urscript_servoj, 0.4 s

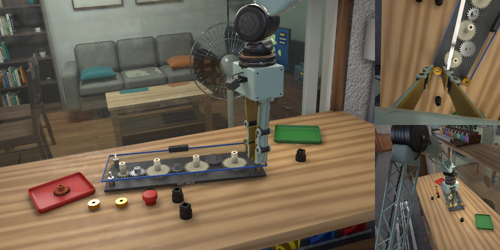R joints -40 27 110 0 43 -53, 557 440 72, 0 0 -100, 100 5 0, 28. Torso joints 13. Base. Camera -226 816 495, 91 -22 -36, -26 -96 -7
servoj([-0.6957, 0.4662, 1.9194, 0.0008, 0.7577, -0.9243])
rq_move(214)
set_torso([0.013])
set_base([0.000, 0.000, 0.0000])

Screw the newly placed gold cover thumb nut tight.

servoj([-0.6950, 0.4661, 1.9198, 0.0028, 0.7568, -0.2492])
rq_move(255)
set_base([0.000, 0.000, -0.0001])
